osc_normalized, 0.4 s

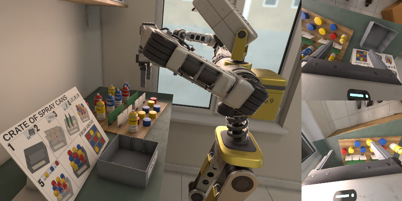R 285 -368 279, 0 0 -100, 0 100 0, 110. L 404 -13 309, 0 0 -100, 0 100 0, 110. Base. Camera 256 827 566, 13 -91 -38, -98 -16 6

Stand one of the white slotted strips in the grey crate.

[0.000, 0.000, 0.000, 0.000, 0.000, 0.000, -1.00, 0.000, 0.000, 0.000, 0.000, 0.000, 0.000, -1.00, 0.000, 0.000, 0.303]
